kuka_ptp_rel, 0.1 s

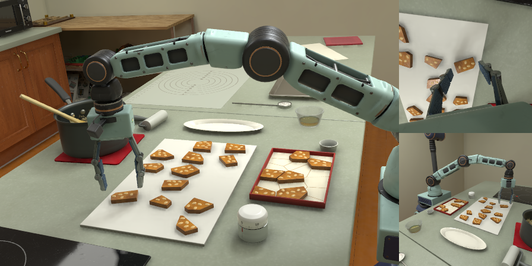R joints -16 56 -9 43 7 81 77, 681 146 61, 0 0 -100, 92 38 0, 76. Torso joints 322. Base. Camera 130 945 574, 36 -85 -39, -93 -36 -8

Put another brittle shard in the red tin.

PTP_REL {A1 0.09, A2 -0.06, A3 0.11, A4 1.14, A5 0.17, A6 -1.07, A7 -0.13}
